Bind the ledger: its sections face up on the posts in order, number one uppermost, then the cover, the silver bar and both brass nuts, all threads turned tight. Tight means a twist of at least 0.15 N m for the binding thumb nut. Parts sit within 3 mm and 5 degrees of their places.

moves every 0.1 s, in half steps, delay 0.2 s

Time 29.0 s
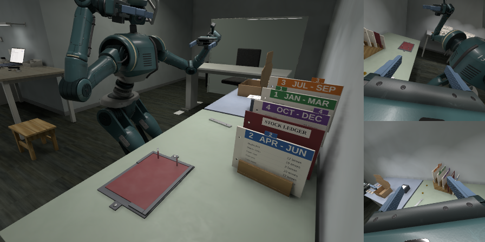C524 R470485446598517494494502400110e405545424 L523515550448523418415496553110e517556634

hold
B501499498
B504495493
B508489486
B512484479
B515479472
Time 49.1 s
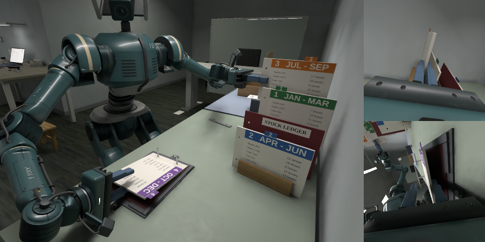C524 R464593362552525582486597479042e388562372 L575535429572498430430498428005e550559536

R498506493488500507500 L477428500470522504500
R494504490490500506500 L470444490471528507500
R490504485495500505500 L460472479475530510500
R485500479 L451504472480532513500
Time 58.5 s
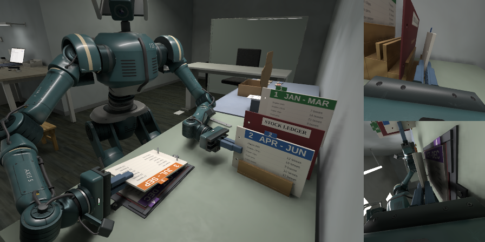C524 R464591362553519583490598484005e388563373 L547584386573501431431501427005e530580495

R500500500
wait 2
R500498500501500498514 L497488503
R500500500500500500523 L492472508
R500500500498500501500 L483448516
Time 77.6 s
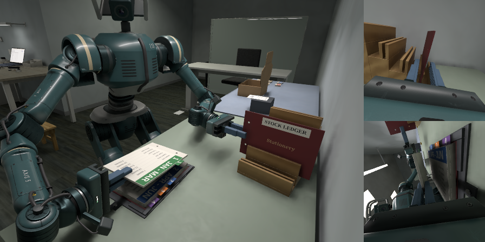C524 R464587361553511584493599491005e389562372 L554575396573500431431500427022e534581506

R500520500495500503500
R502514501
R500506500498500501500
R500502500
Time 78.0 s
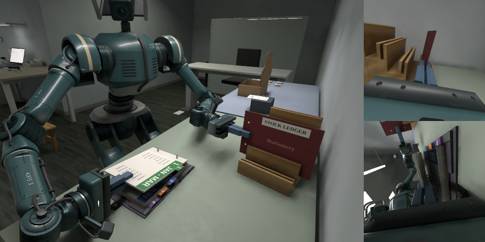C524 R464591362553515584492599488005e390563373 L555575396573500431431500427003e534580505

hold
hold
hold
R500498500500500500514 L497488503
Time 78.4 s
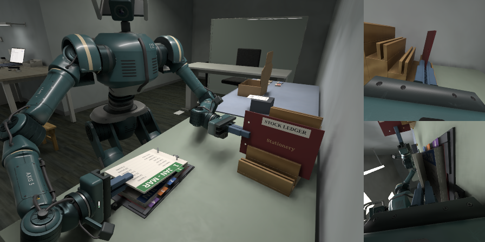C524 R464592362553515584491599488005e390563373 L555575396573500431431500427003e534580505

R500498500500500500522 L492472508
R500498500498500501500 L483448516
R500500500495500503517 L475436522
R500498500490500506500 L465442530498504501500
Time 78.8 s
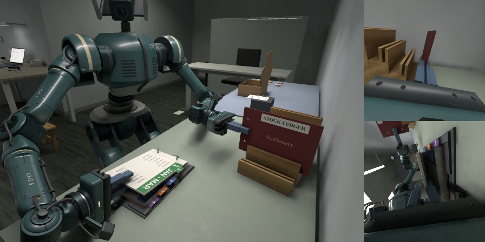C524 R464591362553515584491599488022e390563373 L554571397573501431431500427003e535580505

R498498499487500509508 L458460534497510505500e513492522
R498496499485500510500 L457486528492520512500
R499496498485500510504 L459508520491528518500
R499496496485500508500 L461522514490534522500
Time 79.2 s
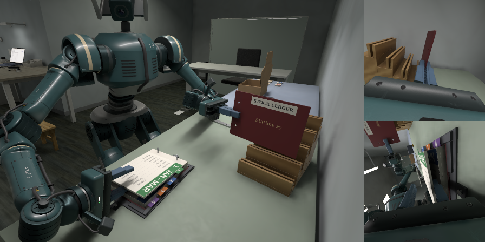C524 R464591362552524582486597480043e388561372 L546560403569502427428497431003e537578508

R495498495486500507500 L460524512489536524500
R492498490490500506500 L459522514491538525500
R488496482495500505500 L458520516491538527500
R487494478 L458516518493536527500
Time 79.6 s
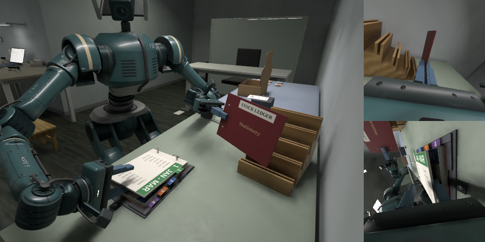C524 R463590361550536579481593470046e385558371 L537565407547506412415478453003e539577520

R485488477498500499487 L457514520495536528500
R490472483499498496500 L456510523495538528500
R498456493499496489500 L456508525495536528500
R517446515498492477500 L455504527497536528500
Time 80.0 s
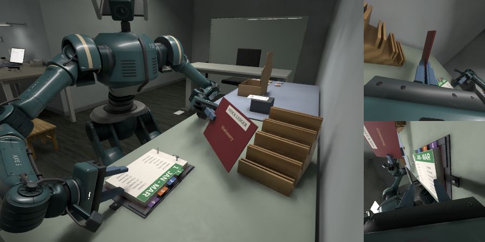C524 R460588356549538578480592468042e385556370 L527568411519509402412458479003e542573533

R534440534498486462500e502500499 L455502527497536528500
R551440551497482451500 L455500529499536529500
R562438560498480446500 L457496530498536531500
R566440563500480446500 L457490528496536530500
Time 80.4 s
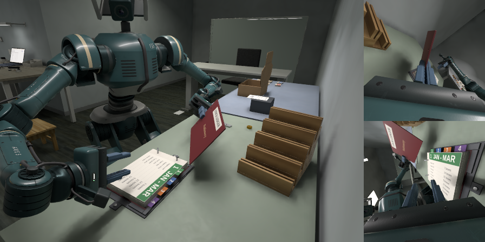C524 R467575362550526583508593465033e386556369 L516569418487507401422437506003e544565544

R562442560499482450500 L461486523496532530500
R549454548500488463500 L467480516495528526500
R531470531500492477500 L473480509496522522500
R515486514501496490500 L483484502496514515500
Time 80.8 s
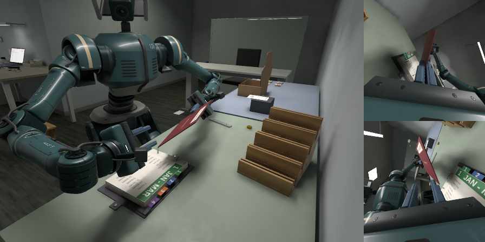C524 R480563375545510589544584468033e395561370 L508566423463499407442422525003e546561546

L490490497497508510500
L496494499
hold
hold
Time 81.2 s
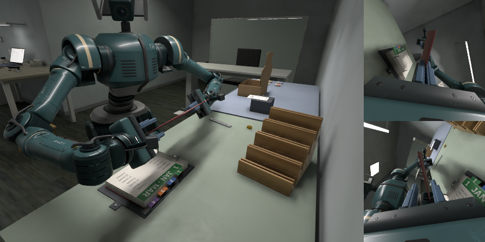C524 R482561377544508590549582469033e397562371 L505564423456494410451418530003e546561545

hold
R507502514500500500495
R515504529500500500493
R520504541
R522504543
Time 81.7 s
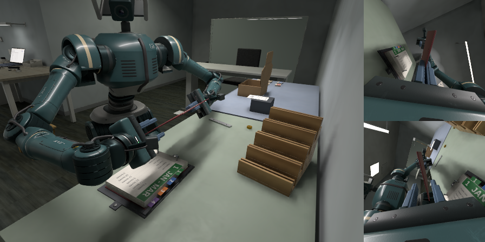C524 R482561378544508590549582469033e397562371 L505564423456494410450418530003e547561545

R519504538
R514502526
R507502512
R501500504
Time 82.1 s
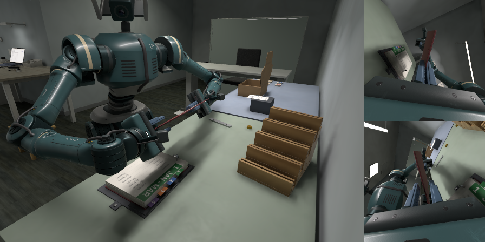C524 R487562386544508590549582469026e397564372 L505564423456494410450418530003e547561545

hold
R500500500502500501474
R501500498
R500500500500500500500
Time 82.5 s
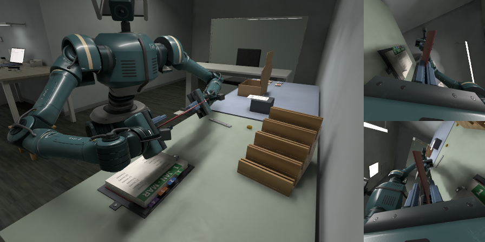C524 R487562388544508590549582469026e397565373 L505564423456494410450418530003e547561545

hold
R500500500
hold
hold
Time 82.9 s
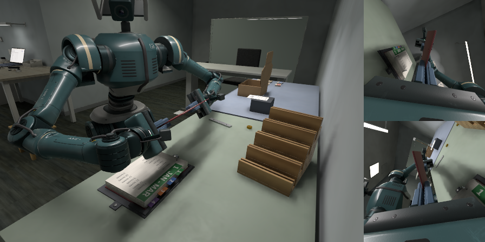C524 R487562388544507590549582470003e397565373 L505564423456494410450418530003e547561545

hold
L500500500500502500522
hold
hold
hold
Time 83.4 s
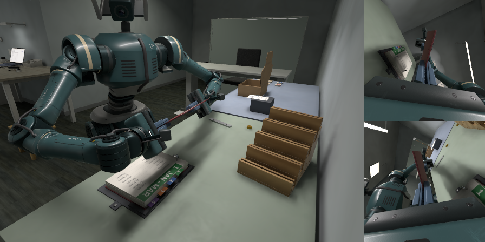C524 R487562388544507590549582470002e397565373 L505564423456494410451418530006e547560544

hold
hold
L502500507498500499507
L508500517
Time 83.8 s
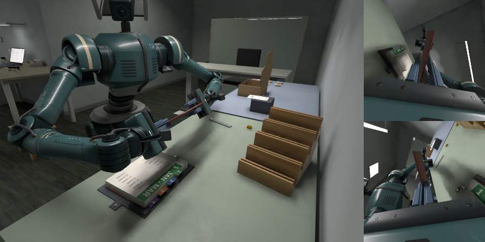C524 R487562388544508590549582469002e397565373 L505564423456494411451418530025e547560544

R495502495501500502500 L517502536500500500509
R490510485505500512500 L528506559503500497500
R478520467508502523500 L534510580508502488507
R462532448513504535500 L539510593512506478500
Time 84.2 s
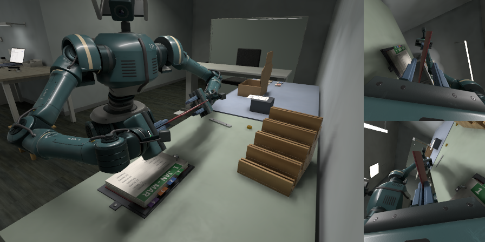C524 R487562387544508590547583470002e397565373 L508564429456494411450419530039e546559549

R447540434518506542500 L541512600518508470500
R437546427519510544500 L543514603522510464500
R432548428518514542500 L544518597525512459500
R433548434517518538500 L545520589528514456500
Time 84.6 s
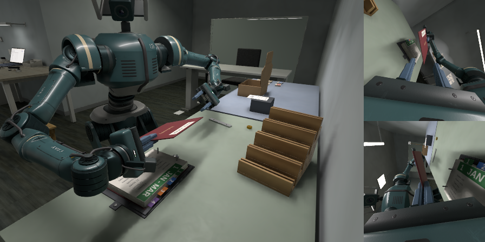C524 R476571373546510588517596480002e392561371 L518567452452516414435428523047e542531569

R446546448514516526500 L547524573531514454500
R465544468510510515500 L548530554531512454500
R485536486506504508500 L544536535528512456500
R495524495 L540538515524512457500
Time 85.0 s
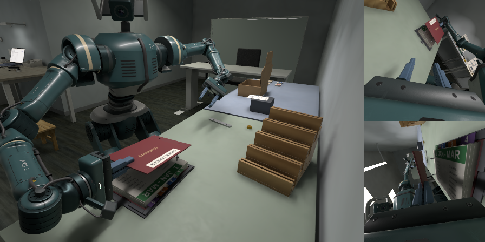C524 R464580362553512584495599489002e387559371 L527571467454546424418446517047e537517575

R501512498 L535542499519510460500
R502504501 L531544486512506462500
L526544472505502464500
L519544462500498469500
